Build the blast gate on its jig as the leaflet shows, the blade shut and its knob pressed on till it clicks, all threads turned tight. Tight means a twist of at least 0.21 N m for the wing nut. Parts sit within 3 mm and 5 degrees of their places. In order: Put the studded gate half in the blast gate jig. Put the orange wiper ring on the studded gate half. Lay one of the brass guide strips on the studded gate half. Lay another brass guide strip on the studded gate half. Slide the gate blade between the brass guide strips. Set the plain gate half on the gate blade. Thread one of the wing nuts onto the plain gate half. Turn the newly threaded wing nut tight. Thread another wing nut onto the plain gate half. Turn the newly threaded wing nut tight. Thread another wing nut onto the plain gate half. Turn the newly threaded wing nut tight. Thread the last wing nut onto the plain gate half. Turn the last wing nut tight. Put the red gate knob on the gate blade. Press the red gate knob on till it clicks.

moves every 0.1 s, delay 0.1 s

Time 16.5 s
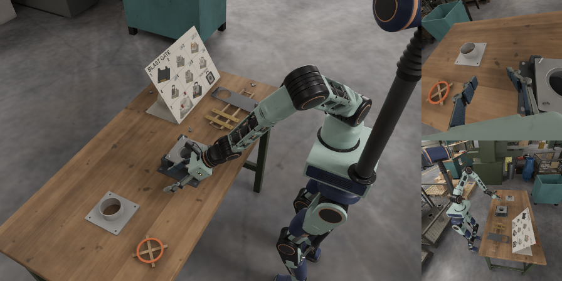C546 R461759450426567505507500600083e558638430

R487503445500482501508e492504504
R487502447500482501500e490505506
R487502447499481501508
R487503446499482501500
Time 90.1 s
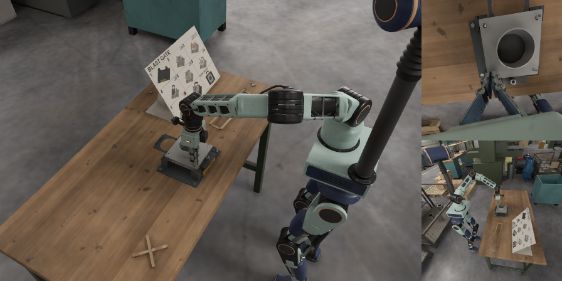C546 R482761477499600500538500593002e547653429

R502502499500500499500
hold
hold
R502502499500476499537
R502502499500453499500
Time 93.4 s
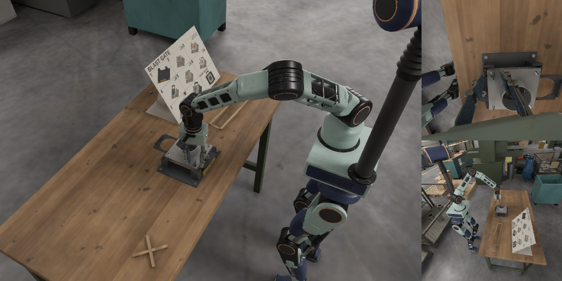C546 R483761476500600500403500526043e547641442

R500491500
R500483500
R500479500
R500481500
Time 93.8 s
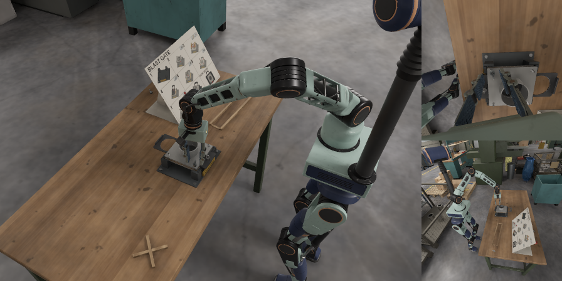C546 R483758476500600500403500526043e549639442

R500489500
hold
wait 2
R500500500
R502497506500502500500
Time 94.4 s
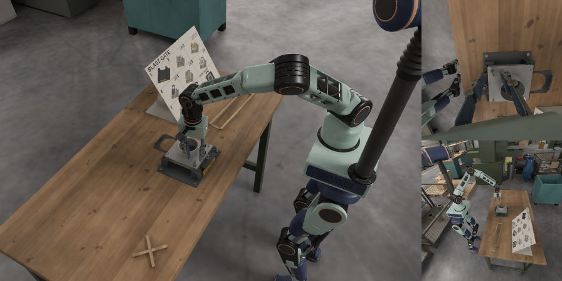C546 R483752476500600500403500526043e551637443

R507491516500505500500e503496503
R514488528500510500500
R519489540500514500500
R522494548499517500500
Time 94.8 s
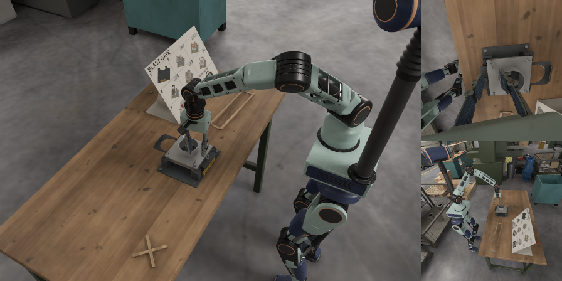C546 R485750481500600500405500531043e552635444

R523500551499518500500
R523504551500518500500
R523506549500518499500e490503517
R524507550501518499497
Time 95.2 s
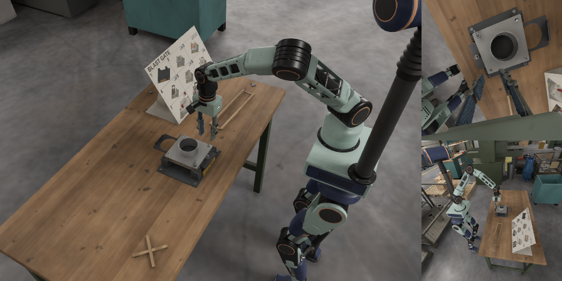C546 R496749504500600499418500557043e551632453

R523508550501518500500
R523508551500518500500
R524508551500518500500
R523508549500517500500
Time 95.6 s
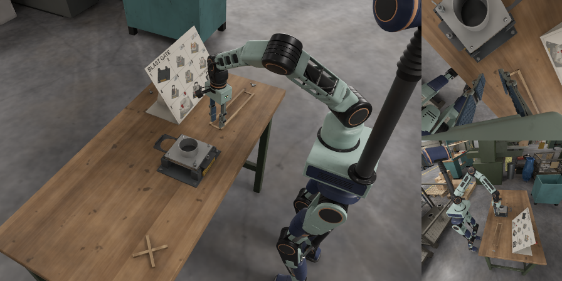C546 R507752526500600499437501578040e546634464

R524508550501518500500e487513528
R523508550501518500500e488514528
R523508549501517500500e490514532
R524507550500518500500e491515535
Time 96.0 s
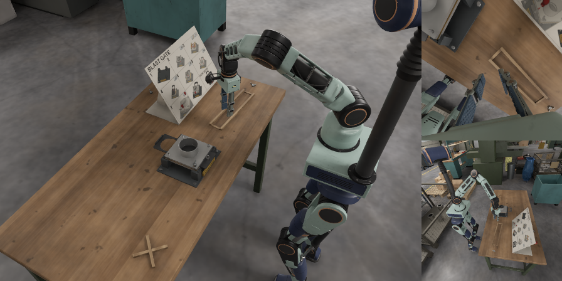C546 R517755548500600499460501592040e541639477

R523507550500518500500
R523508551501518500500
R524508550501518500500
R523507549501518500497
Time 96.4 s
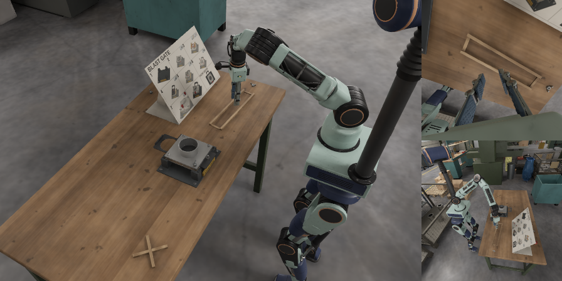C546 R528759570500600499487501599040e538646493

R523507550501517500500
R524508550500517501500
R523508549501518501500
R524507550501518500500e509526539
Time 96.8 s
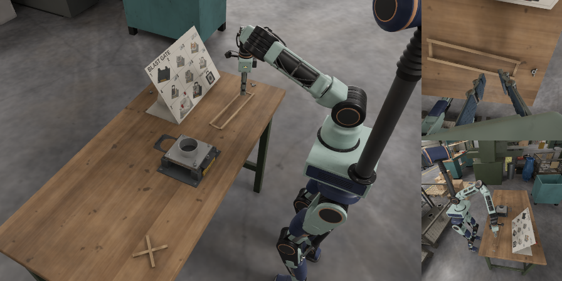C546 R538762591500600499514501599037e539655512

R523507549501517500500
R522507548501517501500
R521506545501516501500
R518505537501514500500
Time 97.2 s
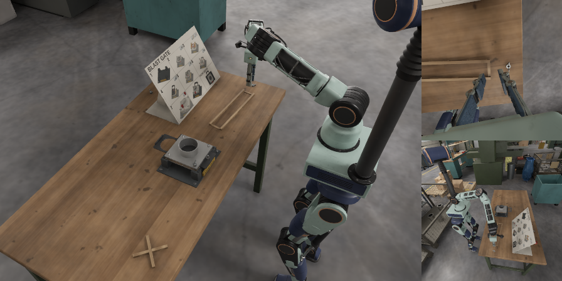C546 R549766613500600499540501592037e545666530

R512504525501509500500
R506502513501505501500
R502501505
hold
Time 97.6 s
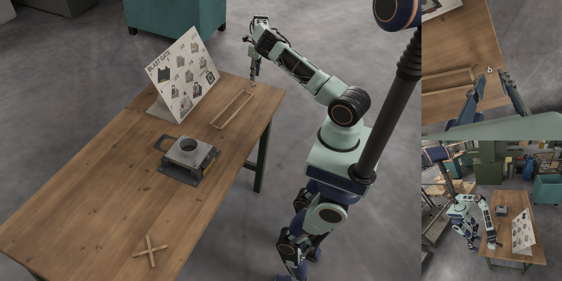C546 R555767624499600499553501585037e552673540

hold
hold
R498506498
R496513496500500499500
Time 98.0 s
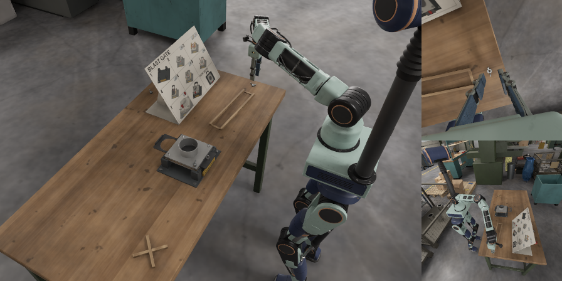C546 R554768625499600500554501584037e552673540

R496516496
R497516497
R499515498500501500500
R499513499
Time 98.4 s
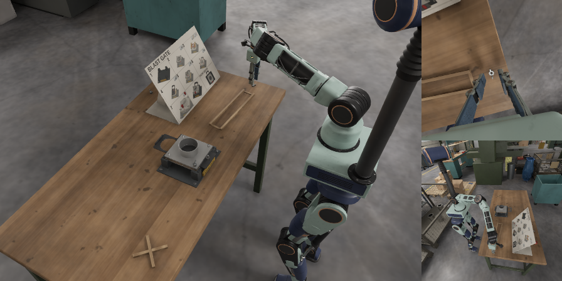C546 R553774623500600500554500584037e551676540

R500508500
hold
hold
R500500500501500500463
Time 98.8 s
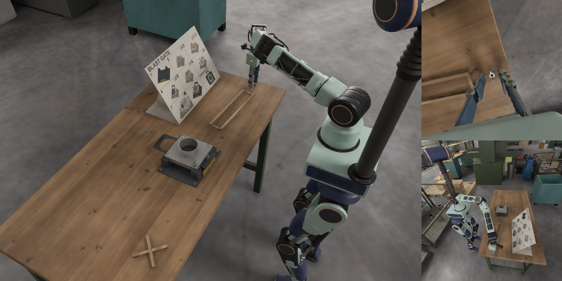C546 R553777623500600500554500584037e551678540

hold
hold
hold
hold
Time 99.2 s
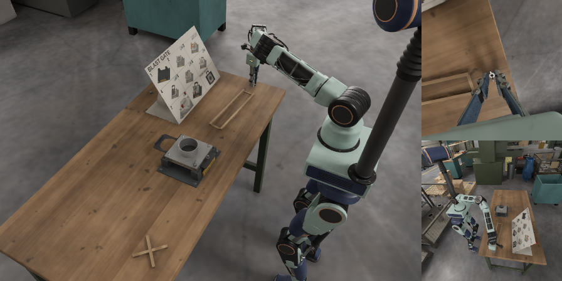C546 R553777623500600500554500584012e550677539

hold
hold
hold
hold
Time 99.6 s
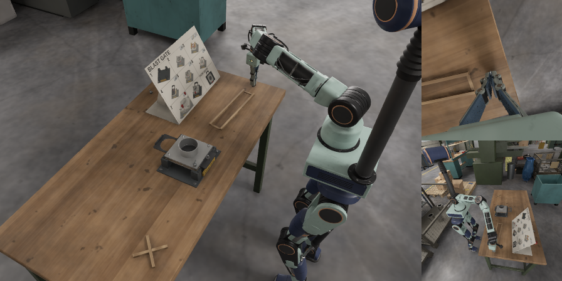C546 R553777623500600500554500584002e550677539

hold
R498489496500498500500
R494479489500495500500
R487480473500490500500
R481488459499484499500
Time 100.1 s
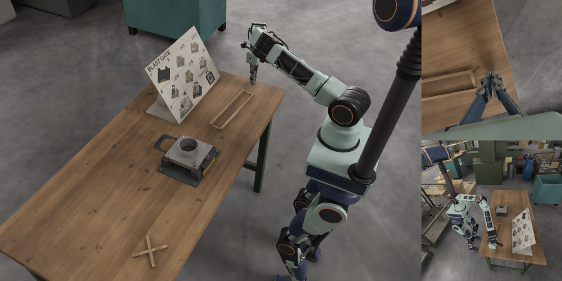C546 R552774622500600501552500585002e549673537

R478491452499481499500
R478492452499482499500
R478492452499481500500e485479459
R477492452500481499500e488480459
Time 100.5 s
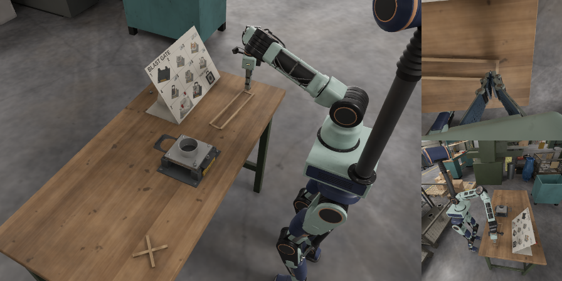C546 R544768604500600501531500595002e541662520

R477492451500481499500e492478459
R477492451499481499500e495480461
R477492451499481500500e498481462
R477492451499481500500
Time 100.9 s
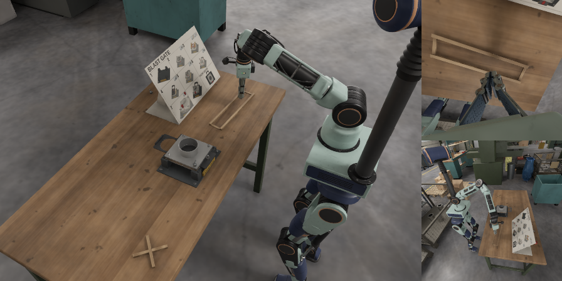C546 R533764581500600501499499600002e537652502

R478492451499481499500
R477492451499481499500
R477492451499481500500
R478492452500482500500
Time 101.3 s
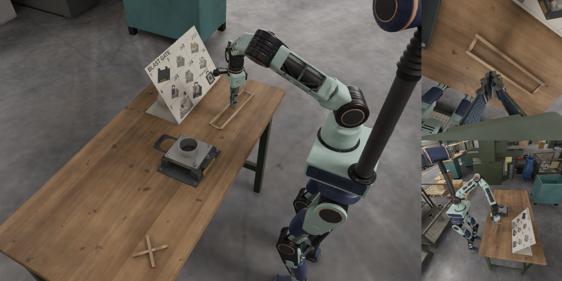C546 R523761559500600500470500595002e538644486

R478492452500482500500e508488467
R477492451499481500500e509490467
R478493452499481500500e510491471
R478492452499481500500e511490473
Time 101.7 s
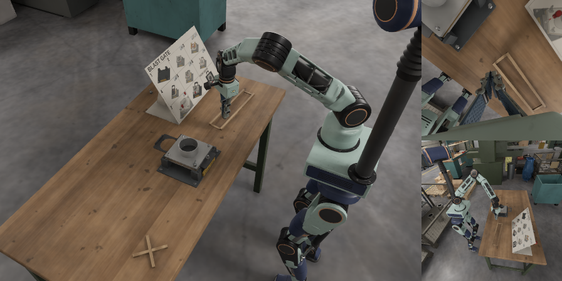C546 R513757538500600501444499583002e542638471

R478492452500482500500e511491475
R477492451500481500500e512493476
R478493452500482500500
R480495456499484500500
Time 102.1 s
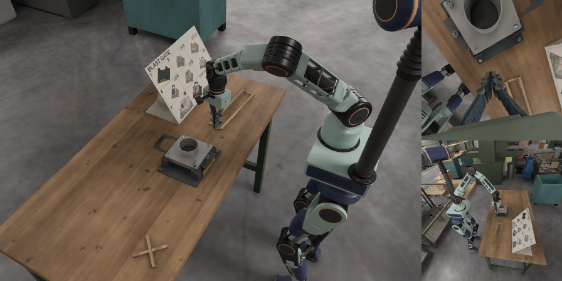C546 R503754517500600501423499564002e547634459

R484499467499487500500
R491504480500492500500
R496504491
R499502498499499500500
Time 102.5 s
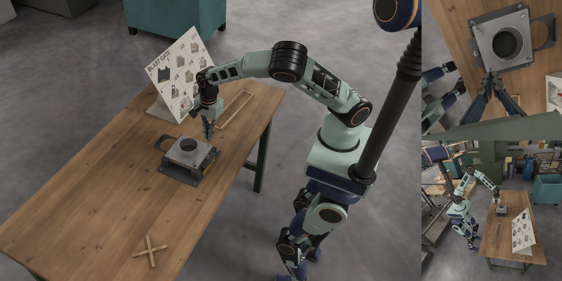C546 R496753503500600501412500547002e549634452

hold
hold
R500504499
R501509498500500499500
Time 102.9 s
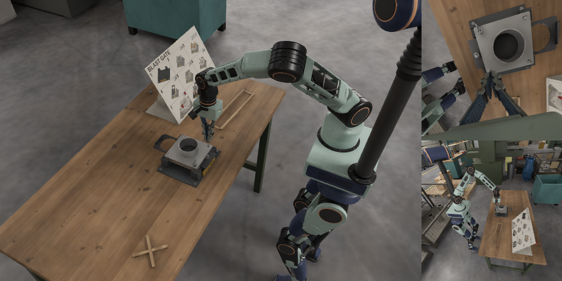C546 R496754502500600500412500547002e549634453

R501512499
R500511500
R500510500
R500508500
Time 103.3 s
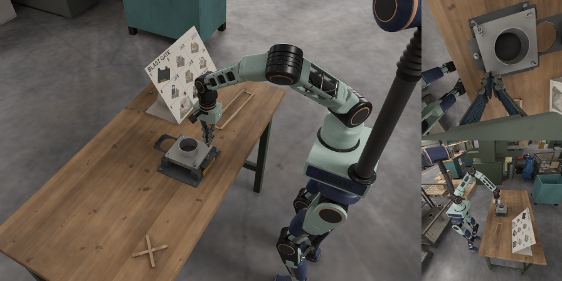C546 R496758502501600500412501547002e547636453

R500505500
R500504500
hold
hold
R500504500500523500500
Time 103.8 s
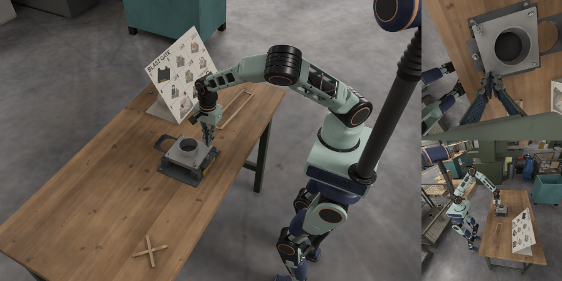C546 R496760502501600500412501547002e546637453

R500504500500547500500e495515482
R500504500500555499500
R501505500500556499500
R501505500500555500500
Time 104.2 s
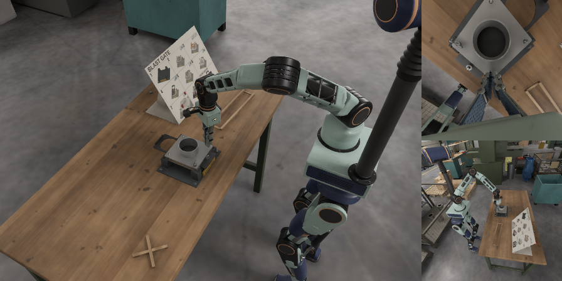C546 R496760502501600499458501591002e545641448

R501505499501556499500
R501505499500556499500e495520482
R501505499500555499500
R501505499500556499500
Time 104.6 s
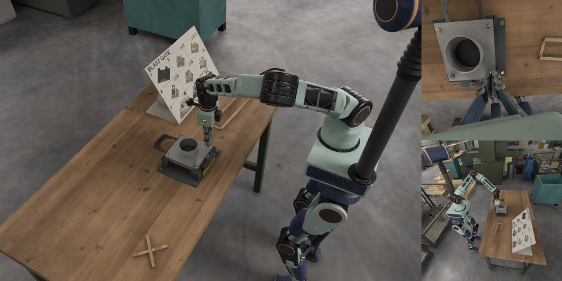C546 R495760502500600500539500592002e543648441

R501505499500557499500
R501505498500556499500
R501505498500548499537e497518488
R501505498500509499500e498508496
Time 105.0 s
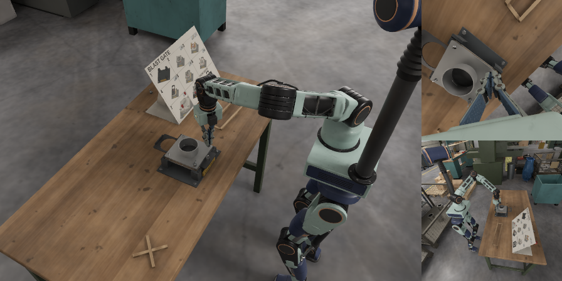C546 R495760502501600501594499534002e542654436

R500503500500469500500e500494505
R500502500500449500500
R500500500500444500500
R500499500500445500500
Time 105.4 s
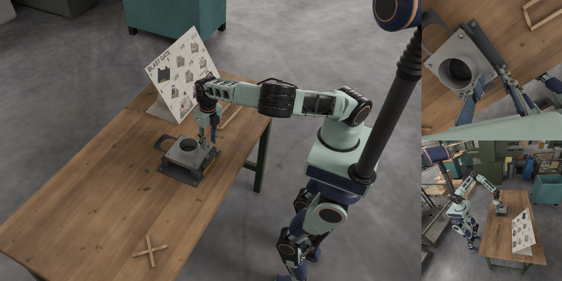C546 R496761502501600501570499571043e542653437

R500499501500444500500e503485513
R500499501500445500500
R500499499500445500500
R500499500500445500500
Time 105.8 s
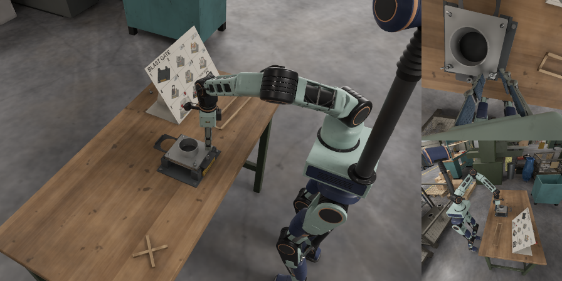C546 R496761502501600500494500600043e544646443

R499499500500444500460e503487515
R499499500500446500460
R500500500500453500460
R500500500500491500467
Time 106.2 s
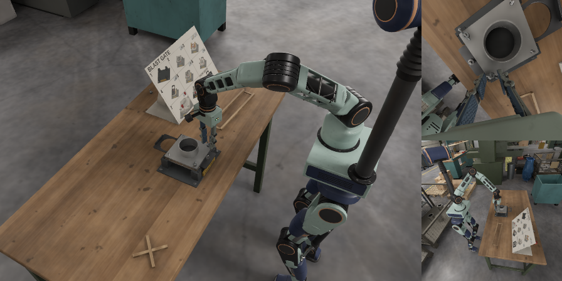C546 R496761502501600500422501563029e545640449

R501500501500534500500
R501500500500552500500
R500501500500556500500e495517481
R501501500500557499500
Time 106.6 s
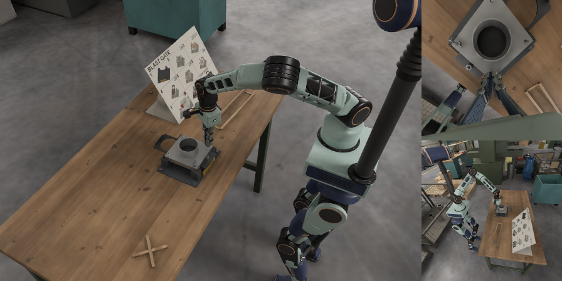C546 R496760502501600500448500585003e545641448

R501501499500556500500
R501501499500555500500
R501501499500556499500e496519484
R501501499500556499500
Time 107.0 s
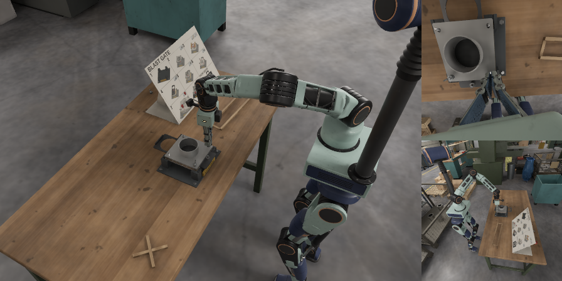C546 R496760502501600500530500595002e543648441

R501501499500555499500
R501501499500555499500
R501501499500551499500e498517488
R501501498500531500500
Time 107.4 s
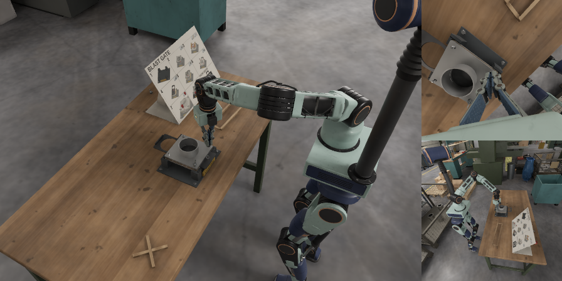C546 R496760502501600501595499532002e542655436

R501501498500511500500
hold
R500501498500500499500
hold
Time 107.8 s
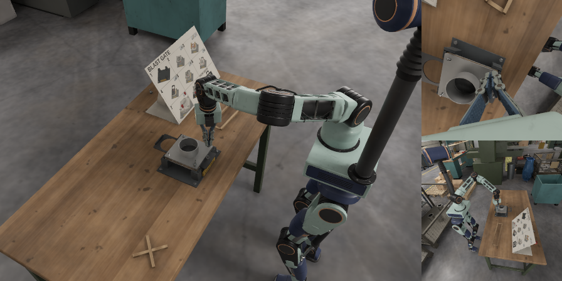C546 R496760502501600501599499514002e542658434

hold
R501501499500476500537
R500501499499453500500
R500500500500444500500e502485510
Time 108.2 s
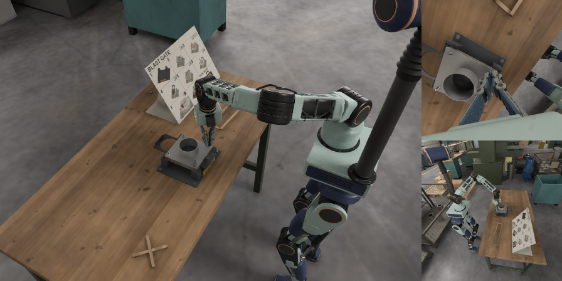C546 R496760502501600501593499536010e542657434

R499501500500444500500
R500500499500445500500
R500499500500445500500e503485512
R500499501500444500500
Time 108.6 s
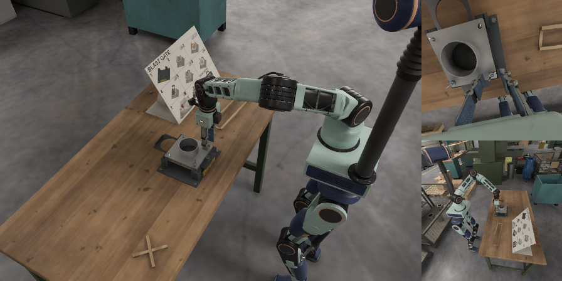C546 R496761502501600500535499594043e543650439

R499500500500445500500
R499500501500445500500
R500499500499444500460e504486516
R500499500499445500460
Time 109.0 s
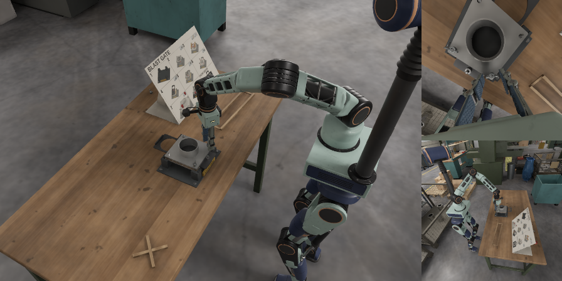C546 R496761502501600500453500588043e544643446

R500500500500454500460
R500500500500491500467
R500500501500533500500
R500500500500553500500e496514481
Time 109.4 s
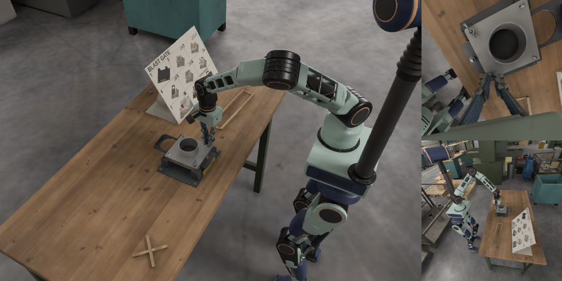C546 R496761502501600500420501560012e545639451

R500500500500556500500
R500501499501555500500
R500501499501555500500
R500501499500555500500e497517484
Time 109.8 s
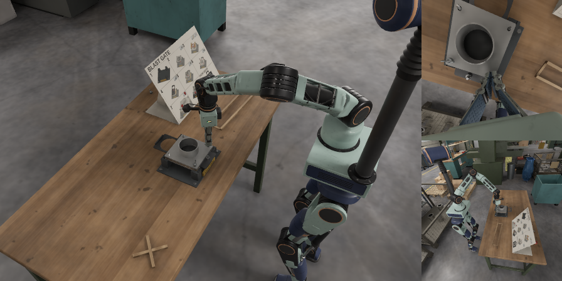C546 R496760502501600500489500599002e544645444

R501501499500555500500
R501501499500556500500
R501501499500555499500
R501501499500554499500e497518488
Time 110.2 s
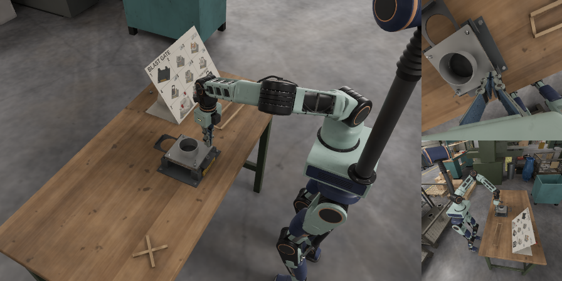C546 R496760502501600500574499568002e542652438

R501501499500548500537
R500501499500508500500
R500500500500468499500
R500501501500449499500e501488509
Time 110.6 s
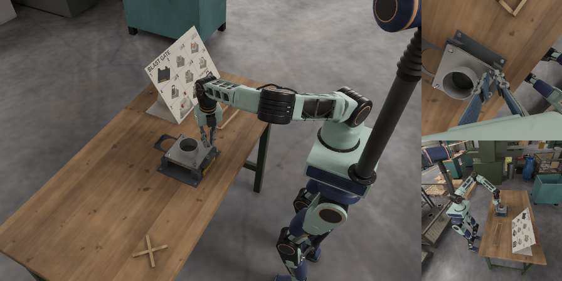C546 R496760502501600501595499530017e542656435

R500500501500444500500
R500499500500444500500
R500499500500445500500e503485512
R499499500500445500500
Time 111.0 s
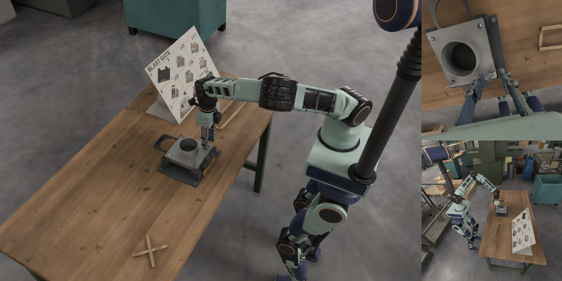C546 R496761502501600500534499594043e543650439

R500500500500445500500
R500500501499445500500e503485515
R500500501499445500460
R499499500500445500460
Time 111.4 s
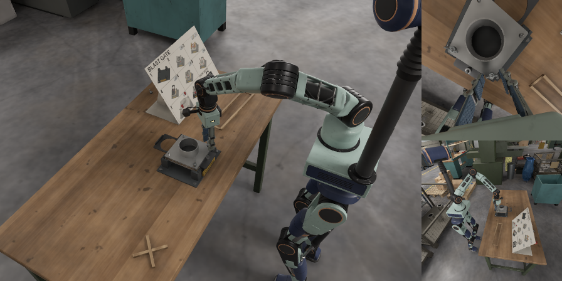C546 R496761502501600500454501589043e544644445

R499499500500452501460
R500499500500491501464
R500500500500533500500e498510487
R500500501500552500500
